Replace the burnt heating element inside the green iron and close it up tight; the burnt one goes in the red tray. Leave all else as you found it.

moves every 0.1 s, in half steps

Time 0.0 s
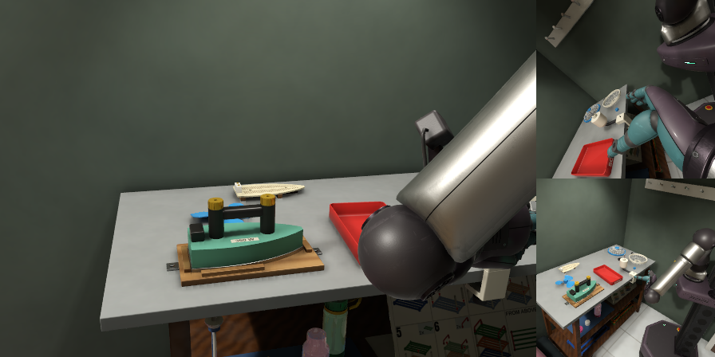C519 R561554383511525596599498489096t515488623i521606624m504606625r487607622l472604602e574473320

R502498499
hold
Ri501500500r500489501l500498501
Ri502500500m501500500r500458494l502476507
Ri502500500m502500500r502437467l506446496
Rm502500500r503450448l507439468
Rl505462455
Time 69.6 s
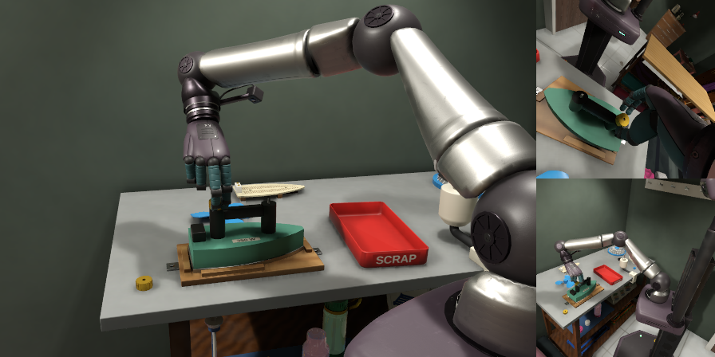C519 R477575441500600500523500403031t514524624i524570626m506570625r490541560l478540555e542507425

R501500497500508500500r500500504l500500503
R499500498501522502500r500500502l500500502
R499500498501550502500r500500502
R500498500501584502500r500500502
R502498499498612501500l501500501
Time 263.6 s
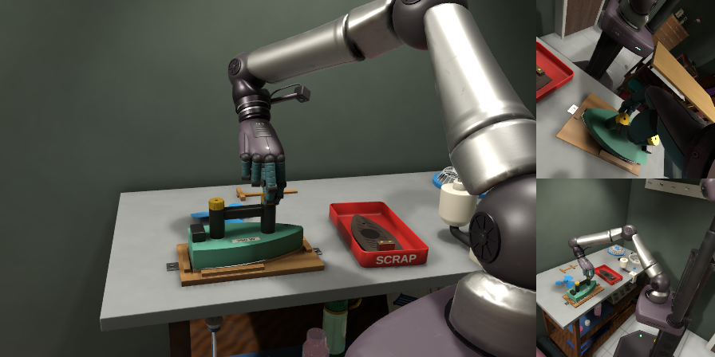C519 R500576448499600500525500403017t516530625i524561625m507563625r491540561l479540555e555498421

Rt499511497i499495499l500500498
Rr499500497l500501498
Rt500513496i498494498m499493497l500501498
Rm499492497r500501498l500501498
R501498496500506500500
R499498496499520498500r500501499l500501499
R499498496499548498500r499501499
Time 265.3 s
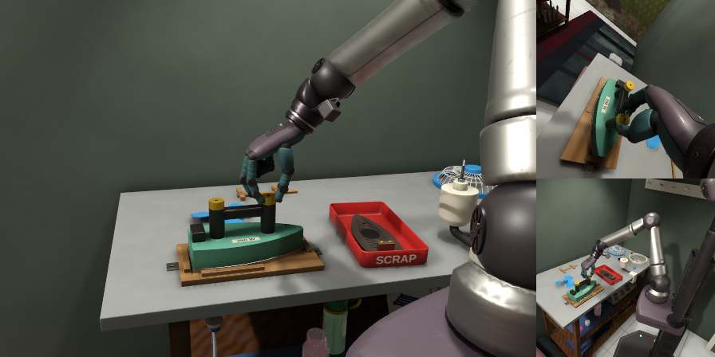C519 R499576447501600499400501501017t515529624i523560625m506562626r490543555l478542551e572473395

R504498499502620499500
R504500499502602499500
R504500499502590499500
R504498499502576499500
R504498499502562499500
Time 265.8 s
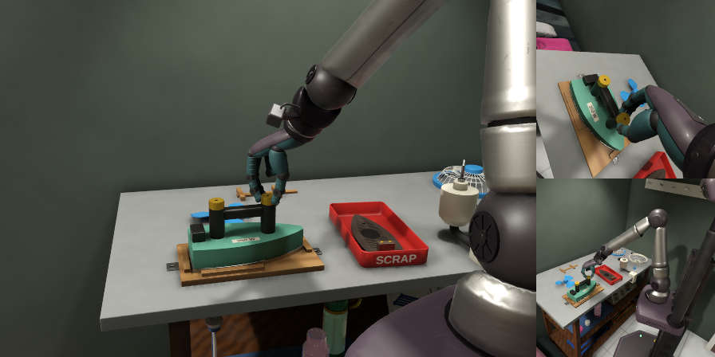C519 R499576447500600499428501569017t515530624i523561625m506564626r490543555l478542551e559465377

R504498499502552499500t502513496m499491496e438492450
R504500499502548499500
R504500499501546497500
R504500499501546497500e431504452
R504500499499550498500
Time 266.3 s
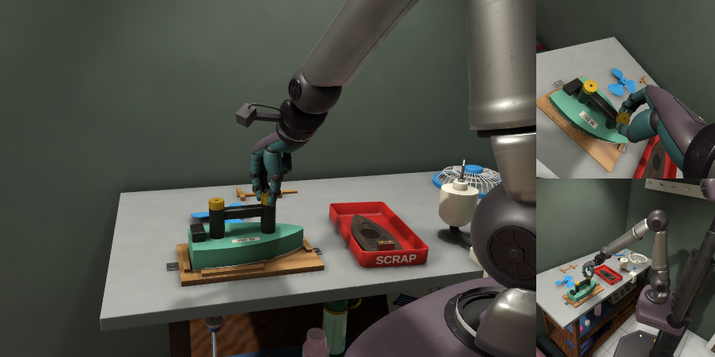C519 R499576447499600499457500590017t516531624i523562625m505563626r490543555l478542551e546464367

R504500499499556498500e424512452
R504498499501560496500
R504498499501562496500
R504498499501570496500
R504498499501594496500e393546452
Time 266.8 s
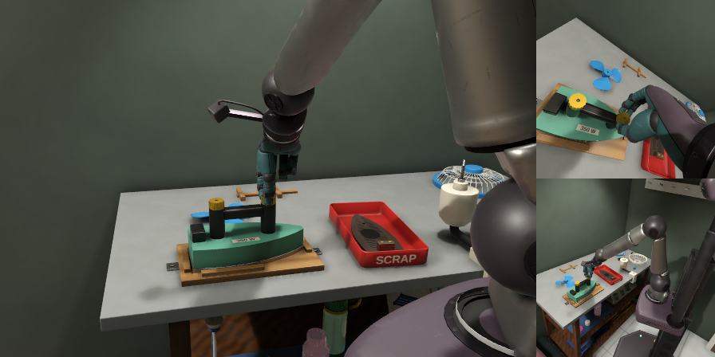C519 R499576447498600499497501600017t516531624i523562625m505563625r490543555l478542551e530468357

R504498499501618496500t500511497i499493498
R504498499501636496500
R503498497501644496500
R503498497501646496500
R503498495499646498500
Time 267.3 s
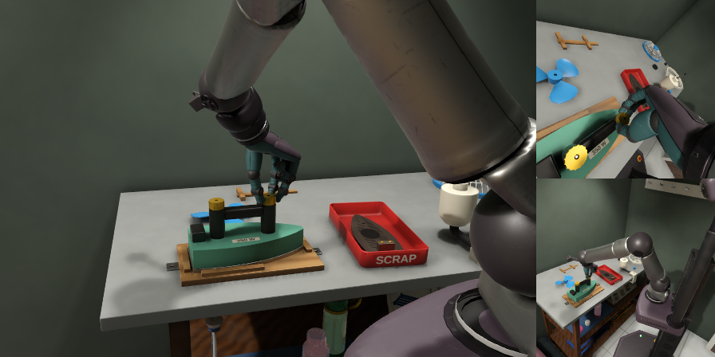C519 R499576448499600500578500563017t517530624i524561625m505563625r490543555l478542551e506482354

R503500495499646498500
R503500495497646499500
R501500496497646499500
R501500496497636499500t499508498i500496499m500495499
R501498496498604501500t500502500i500499500m500499500
